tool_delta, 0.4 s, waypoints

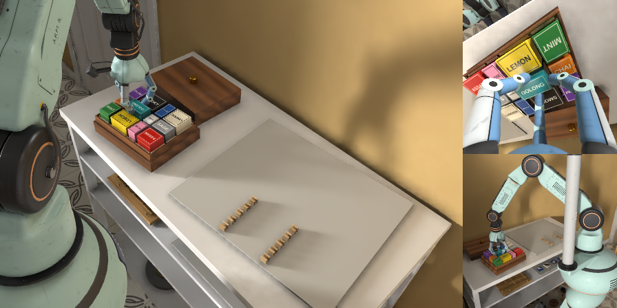R -221 729 908, 1 100 -1, 18 1 98, 34, tips 0 -27 146, 20 12 145, -21 12 146. Base. Camera 824, 4 71 71, 100 -5 0

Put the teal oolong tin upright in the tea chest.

R500500499500500500498t500499500i501501500m499501500
